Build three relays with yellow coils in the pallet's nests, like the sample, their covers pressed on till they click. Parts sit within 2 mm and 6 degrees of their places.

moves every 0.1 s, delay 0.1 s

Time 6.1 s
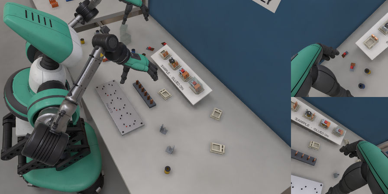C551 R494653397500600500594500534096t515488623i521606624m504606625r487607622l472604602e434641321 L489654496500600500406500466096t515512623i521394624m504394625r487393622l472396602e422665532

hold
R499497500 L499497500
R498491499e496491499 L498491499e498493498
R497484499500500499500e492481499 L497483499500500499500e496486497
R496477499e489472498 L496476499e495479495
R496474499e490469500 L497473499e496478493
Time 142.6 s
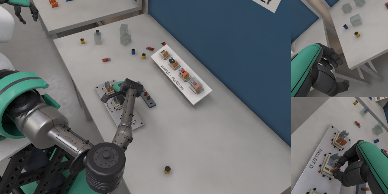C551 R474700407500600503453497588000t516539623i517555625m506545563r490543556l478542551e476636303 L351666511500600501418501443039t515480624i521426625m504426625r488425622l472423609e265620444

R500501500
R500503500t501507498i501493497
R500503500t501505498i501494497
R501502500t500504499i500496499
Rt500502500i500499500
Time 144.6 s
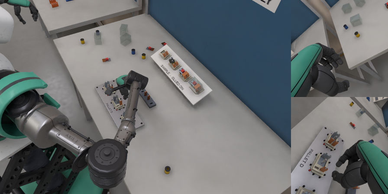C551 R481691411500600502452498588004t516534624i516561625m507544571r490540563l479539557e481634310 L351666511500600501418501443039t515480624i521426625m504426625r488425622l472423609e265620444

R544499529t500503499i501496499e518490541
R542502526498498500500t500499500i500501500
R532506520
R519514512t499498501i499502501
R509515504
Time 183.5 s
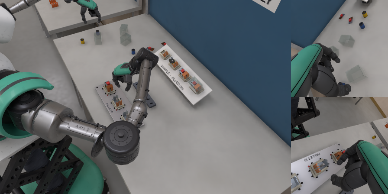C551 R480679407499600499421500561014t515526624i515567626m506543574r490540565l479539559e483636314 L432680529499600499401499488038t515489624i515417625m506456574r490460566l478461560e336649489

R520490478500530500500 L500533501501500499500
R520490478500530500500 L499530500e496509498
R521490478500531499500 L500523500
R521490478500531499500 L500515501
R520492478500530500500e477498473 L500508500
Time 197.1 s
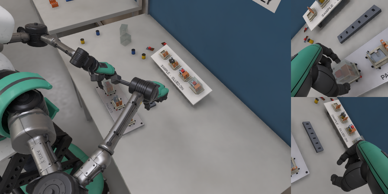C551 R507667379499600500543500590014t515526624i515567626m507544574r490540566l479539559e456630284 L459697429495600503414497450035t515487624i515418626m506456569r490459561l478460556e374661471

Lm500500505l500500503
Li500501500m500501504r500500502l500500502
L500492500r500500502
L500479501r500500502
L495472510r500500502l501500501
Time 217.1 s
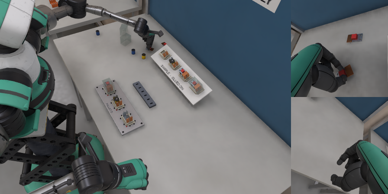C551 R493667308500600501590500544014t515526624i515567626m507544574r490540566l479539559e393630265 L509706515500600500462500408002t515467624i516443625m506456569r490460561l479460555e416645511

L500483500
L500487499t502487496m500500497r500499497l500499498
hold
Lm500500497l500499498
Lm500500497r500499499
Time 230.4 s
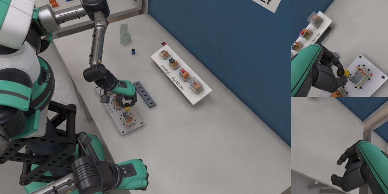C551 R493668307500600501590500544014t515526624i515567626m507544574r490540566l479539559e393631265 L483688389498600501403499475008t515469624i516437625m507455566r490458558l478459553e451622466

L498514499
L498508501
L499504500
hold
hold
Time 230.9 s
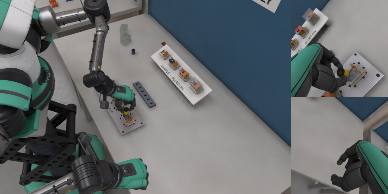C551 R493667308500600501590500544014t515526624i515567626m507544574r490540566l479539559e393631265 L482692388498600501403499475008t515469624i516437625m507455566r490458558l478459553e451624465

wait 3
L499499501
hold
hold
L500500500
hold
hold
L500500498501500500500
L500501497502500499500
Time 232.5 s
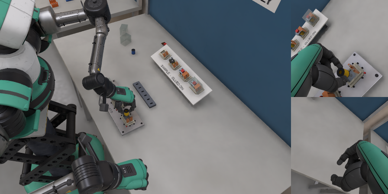C551 R493667308500600501590500544014t515526624i515567626m507544574r490540566l479539559e393631265 L482693387499600503403500475008t515469624i516437625m507455566r490458558l478459553e452625463

L500505500
L500507500
L500508501
L500509501
L500510500
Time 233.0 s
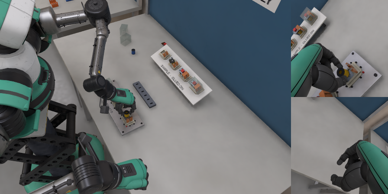C551 R493667308500600501590500544014t515526624i515567626m507544574r490540566l479539559e393631265 L483697388499600503403500475008t515469624i516437625m507455566r490458558l478459553e452627463

L500510499
L499509499
L499506500
hold
hold
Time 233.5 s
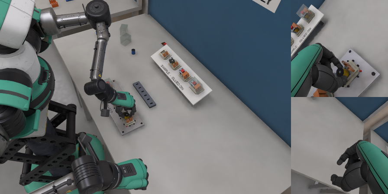C551 R493667308500600501590500544014t515526624i515567626m507544574r490540566l479539559e393631265 L483700387500600503403500475007t515469624i516437625m507455566r490458558l478459553e452629462

L500497499
L500493499502500501500e500493497
L500493499504500501500e500491494
L499495499505500501500
L499498500504500501500
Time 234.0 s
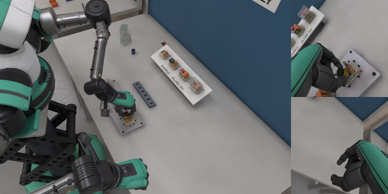C551 R493667308500600501590500544014t515526624i515567626m507544574r490540566l479539559e393630265 L483698387498600507403500475008t515469624i516437625m507455566r490458558l478459553e452626460

hold
hold
L500499500
hold
hold
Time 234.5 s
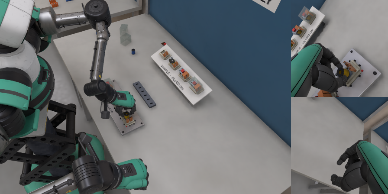C551 R493668308500600501590500544014t515526624i515567626m507544574r490540566l479539559e393630265 L482698387498600509403500475008t515469624i516437625m507455566r490458558l478459553e453626459

L500501500
L500502500
L499503500
L499504500
L499507500
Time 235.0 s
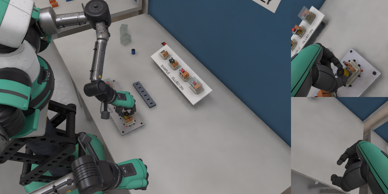C551 R493667308500600501590500544014t515526624i515567626m507544574r490540566l479539559e393630265 L482699387498600509403500475008t515469624i516437625m507455566r490458558l478459553e453627459

L499506500
hold
hold
L499500500
hold
Lt501495499i500504499
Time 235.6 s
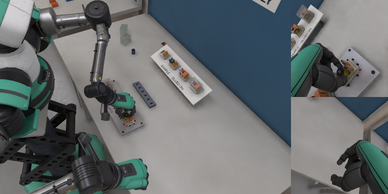C551 R493667308500600501590500544014t515526624i515567626m507544574r490540566l479539559e393630265 L482701387498600509403500475008t515469624i516437625m507455566r490458558l478459553e453628459

Lt500498500i500502500
L500500501t500501500i500499500
Lt500502500
Lt500503500i500499500
Lt500503500i500498500
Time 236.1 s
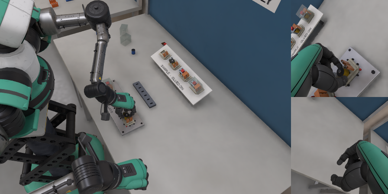C551 R493667308500600501590500544014t515526624i515567626m507544574r490540566l479539559e393630265 L482701388498600509403500475011t515471624i515434625m507455566r490458558l478459553e453628459

Lt500506500i500495500m500500501r500500501l500500501
Lm500502504r500500502l500501504
Lt500504500m499500506
Lm499500506r500500502l500500503
Lm500500502r500500502l501500502
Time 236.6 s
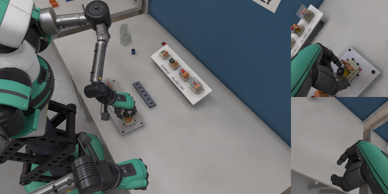C551 R493667308500600501590500544014t515526624i515567626m507544574r490540566l479539559e393630265 L482701388498600509403500475019t515477624i515429625m506456571r490458561l478460556e453628459

Lm500500502r500500502
L500497500m500500502r500500502l501500502
L500486501r500500502
L500475504r500500502l500500501
L499472518500501501500l500501501
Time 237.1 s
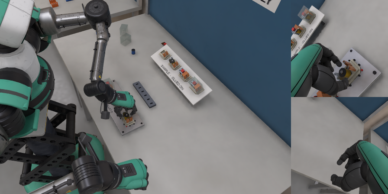C551 R493668308500600501590500544014t515526624i515567626m507544574r490540566l479539559e393630265 L482696388498600509403500475019t515477624i515429625m506457574r490459564l479460559e452626461

L498477533500502501500t500503500i500497500r500501501e488482538
L496484548500504500500t500509500i500491500r500501501
L495489553499504500500t500512500i500488500
L495494557499504500500r500500501
L496498557499504501500r500500501e463497557
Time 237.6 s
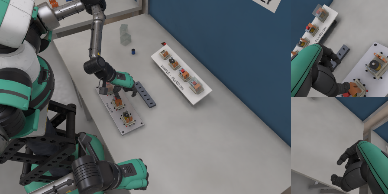C551 R493667308500600501590500544014t515526624i515567626m507544574r490540566l479539559e393630265 L480689413498600507402500481036t515488624i515417625m506456574r490459566l478461560e442620485

L496499557499505501500
L495499556499504500500
L493499556500504500500
L492500556500504500500e443508541
L493499557499504500500e439510534
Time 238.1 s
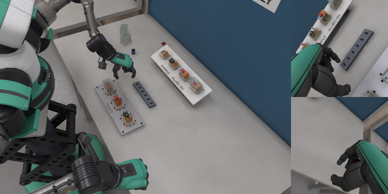C551 R493667308500600501590500544014t515526624i515567626m507544574r490540566l479539559e393630265 L477688442499600506401499489037t515489624i515417625m506456574r490460566l478461560e417623510

L494498557499504500500
L495499557499505501500
L495500557499505500500
L494501558499504500500
L493502558500504500500
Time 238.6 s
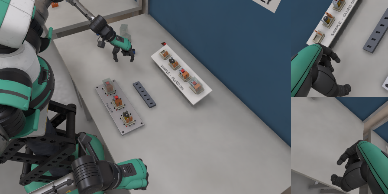C551 R493667308500600501590500544014t515526624i515567626m507544574r490540566l479539559e393630265 L474688471499600504400499497037t515489624i515417625m506456574r490460566l478461560e385632520

L495501558500504500500
L497501558499504500500
L497501558499504500500
L496502558500505500500e476510495
L495501557500505500500e482511495
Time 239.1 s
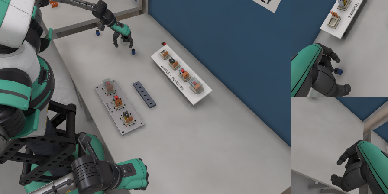C551 R493668308500600501590500544014t515526624i515567626m507544574r490540566l479539559e393630265 L472689500499600503400499505037t515489624i515417625m506456574r490460566l478461560e367638519

L495499556499505500500e487508497
L494497556499504500500
L493498557500504500500
L494499558500504499500
L496500558500505499500
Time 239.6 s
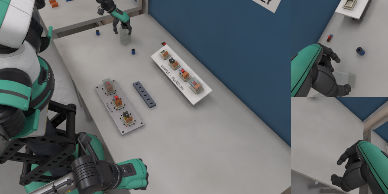C551 R493667308500600501590500544014t515526624i515567626m507544574r490540566l479539559e393630265 L469688529500600501401500512037t515489624i515417625m506456574r490460566l478461560e363640518

L495500557500505500500
L494500554500504500500
L495506544500503500500
L497513531500503500500
L498516517
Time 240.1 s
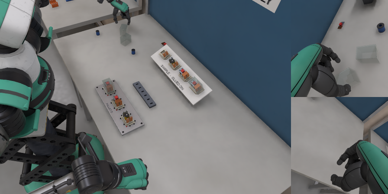C551 R493667308500600501590500544014t515526624i515567626m507544574r490540566l479539559e393630265 L467692551500600500402500519037t515489624i515417625m506456574r490460566l478461560e370637519

L498513507
L499507501
hold
hold
hold
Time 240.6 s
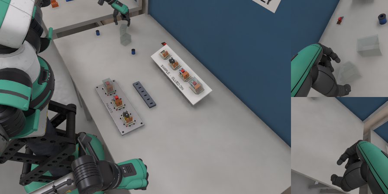C551 R493667308500600501590500544014t515526624i515567626m507544574r490540566l479539559e393630265 L467695551500600500402500519037t515489624i515417625m506456574r490460566l478461560e371637520

hold
hold
hold
L501500499
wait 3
L503503501500499500500
L505507502500498500500
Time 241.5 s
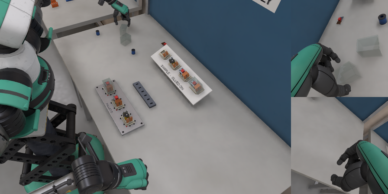C551 R493667308500600501590500544014t515526624i515567626m507544574r490540566l479539559e393630265 L467695551500600500402500518037t515489624i515417625m506456574r490460566l478461560e371636520

L504510502
L502510501
L500511500
L500510499
L500507499
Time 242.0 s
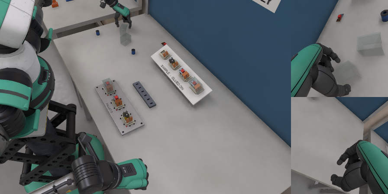C551 R493667308500600501590500544014t515526624i515567626m507544574r490540566l479539559e393630265 L469700552500600500401500517037t515489624i515417625m506456574r490460566l478461560e373636520

hold
hold
Lt500496500i500503500
Lt500494500i500505500
Lt500494500
Lt500496500i500505500
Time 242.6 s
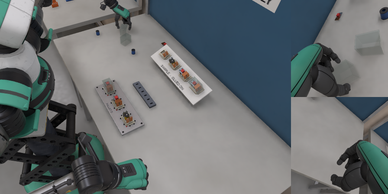C551 R493667308500600501590500544014t515526624i515567626m507544574r490540566l479539559e393630265 L469701551500600500401500517032t515485624i515420625m506456574r490460566l478461560e373636520

Lt500497500i500505500
Lt500497500i500505500
Lt500497500i500505500
Lt500496500i500505500
Lt500496500i500505500
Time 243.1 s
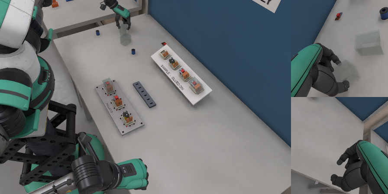C551 R493667308500600501590500544014t515526624i515567626m507544574r490540566l479539559e393630265 L469701551500600500401500517023t515480625i515428626m506456574r490460566l478461560e373636520

Li500505499
Lt501485497i501515496m500500498r500500498l501499498
Lt502475493i503525492m500500497r500500497
Lt503471491i504526491m500500497l501499497
Lt502471491i504528491m500500497r500500497
Lm500500497r500500497l500500498
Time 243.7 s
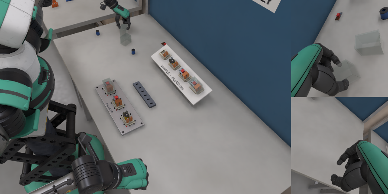C551 R493667308500600501590500544014t515526624i515567626m507544574r490540566l479539559e393630265 L469701552500600500401500517020t515478624i515429625m506456570r490459562l479460556e373636520

Lm500500497l500500498
L500498501m500500497r500500497l500500498
L500494501
L500489501m500500497r500499497l500499498
L500485500
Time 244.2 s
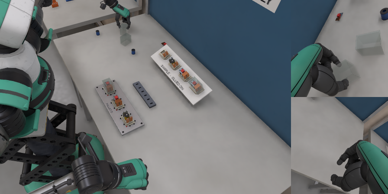C551 R493667308500600501590500544014t515526624i515567626m507544574r490540566l479539559e393630265 L469698552500600500401500517020t515478624i514429625m506456565r490459558l478459553e373636520

L500483500i505529490m500500497r500499498l500499498
L501488500
hold
Lm500499499r500499499l500499499
hold
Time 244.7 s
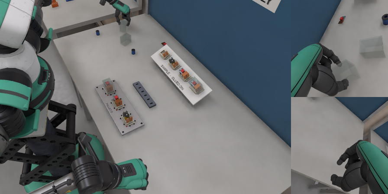C551 R493667308500600501590500544014t515526624i515567626m507544574r490540566l479539559e393630265 L469695552500600500401500517020t515478624i516429625m506456563r490458557l478458551e373636520

hold
L502490488500498500500
L504480476500496500500
L507471463500494499500
L508470456500493500500e487505497
L509478448500492500500e490505497
